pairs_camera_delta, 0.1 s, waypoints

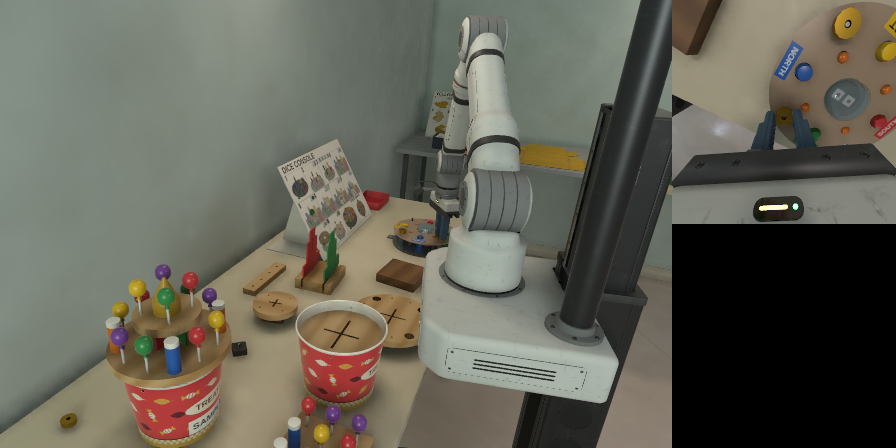R 315 30 1434, -3 92 39, -22 -39 89, 22. Base. Camera 642, 4 -92 -39

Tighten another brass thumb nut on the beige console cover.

position x=+0 y=+0 z=+1 rotation rx=-1.1 ry=+26.7 rz=+11.2 grip=-22 | base forward=+1 left=+0 turn_left=+0.0
